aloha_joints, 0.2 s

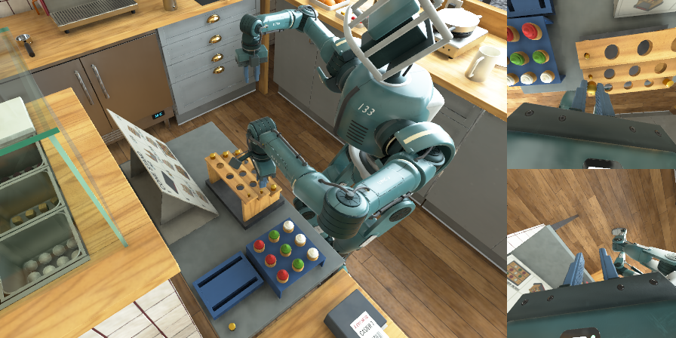R joints 112 88 -95 121 -81 104 -60, 332 -394 218, 1 0 -100, -100 -7 -1, 29. L joints 104 28 -98 106 102 -85 81, 415 68 178, 0 0 -100, 7 -100 0, 17. Torso joints 414. Base. Camera 574 653 966, -14 -62 -77, -97 24 -1
[1.821, 0.482, -1.716, 1.844, 1.773, -1.483, 1.406, 0.15, 1.960, 1.542, -1.661, 2.108, -1.409, 1.810, -1.052, 0.26, 0.414, 0.000, 0.000, 0.000]

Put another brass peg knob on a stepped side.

[1.810, 0.481, -1.723, 1.845, 1.762, -1.477, 1.408, 0.00, 1.960, 1.542, -1.661, 2.108, -1.409, 1.810, -1.052, 0.26, 0.414, 0.000, 0.000, 0.000]
